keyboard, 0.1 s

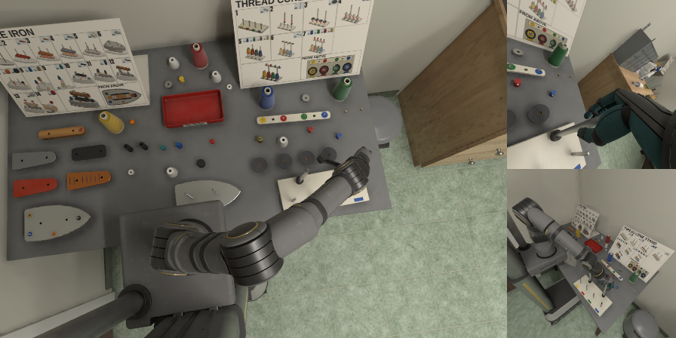R 283 931 204, -1 100 -3, 73 3 69, 17, tips 13 25 104, 18 54 106, 4 54 105. Base. Camera 1095, 0 98 20, 100 0 0

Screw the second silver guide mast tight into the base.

> d1 r1 q12 x1
